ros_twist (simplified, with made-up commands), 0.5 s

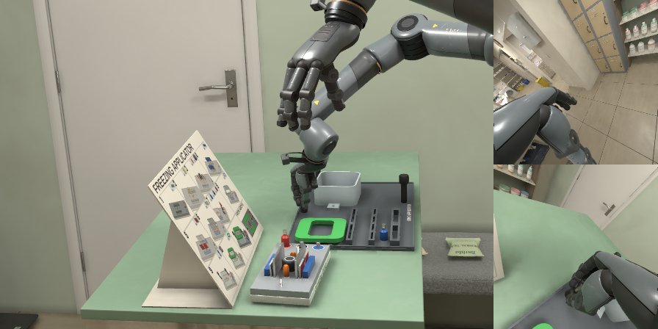R 591 -398 48, 0 0 -100, 25 -97 0, 11, tips 17 31 124, 25 59 124, 6 58 125, -13 41 58. L 602 336 463, 0 0 -100, -71 -70 0, 96, tips 17 13 122, 29 -106 123, 6 -107 125, -18 -107 121. Camera 682 1517 748, 2 -96 -29, -100 0 -7

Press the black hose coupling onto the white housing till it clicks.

right_twist: {linear: {x: 0.015, y: 0.154, z: 0.093}, angular: {x: 0.00, y: 0.00, z: 0.00}}
right_gripper: {position: 0.000}
right_thumb: {thumb_x: -0.001, thumb_y: 0.007, thumb_z: -0.003}
right_index: {index_x: 0.000, index_y: -0.004, index_z: -0.002}
right_middle: {middle_x: 0.000, middle_y: -0.003, middle_z: -0.001}
right_ring: {ring_x: 0.000, ring_y: 0.003, ring_z: -0.002}
left_twist: {linear: {x: 0.000, y: 0.000, z: 0.000}, angular: {x: 0.00, y: 0.00, z: 0.00}}
left_gripper: {position: 0.096}
left_thumb: {thumb_x: 0.000, thumb_y: 0.000, thumb_z: 0.000}
left_index: {index_x: 0.000, index_y: 0.000, index_z: 0.000}
left_middle: {middle_x: 0.000, middle_y: 0.000, middle_z: 0.000}
left_ring: {ring_x: 0.000, ring_y: 0.000, ring_z: 0.000}
